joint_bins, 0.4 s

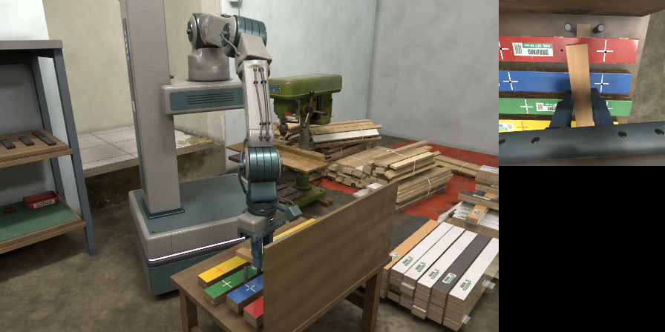R joints 93 88 -13 54 20 40 -43, -42 -622 363, 0 0 -100, -91 -40 0, 24. Torso joints 309. Base. Camera -356 -1255 831, 39 86 -33, 91 -42 -1

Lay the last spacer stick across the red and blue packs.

127 135 123 110 131 139 148 0 128 128 128 128
